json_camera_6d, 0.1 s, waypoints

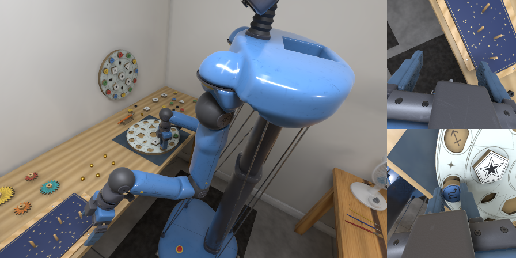R -182 97 1193, -15 78 61, -51 -59 63, 29. L -344 320 645, -59 76 28, -45 -60 66, 94. Base. Camera 880, 15 -78 -61
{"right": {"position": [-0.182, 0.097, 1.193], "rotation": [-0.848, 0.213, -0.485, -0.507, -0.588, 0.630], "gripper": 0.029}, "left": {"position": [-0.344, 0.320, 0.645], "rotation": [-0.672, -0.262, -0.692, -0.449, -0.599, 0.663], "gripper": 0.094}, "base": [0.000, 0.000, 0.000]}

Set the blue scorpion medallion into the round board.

{"right": {"position": [-0.185, 0.108, 1.201], "rotation": [-0.852, 0.215, -0.477, -0.503, -0.588, 0.634], "gripper": 0.017}, "left": {"position": [-0.344, 0.320, 0.645], "rotation": [-0.674, -0.263, -0.690, -0.449, -0.596, 0.665], "gripper": 0.094}, "base": [0.000, 0.000, 0.000]}
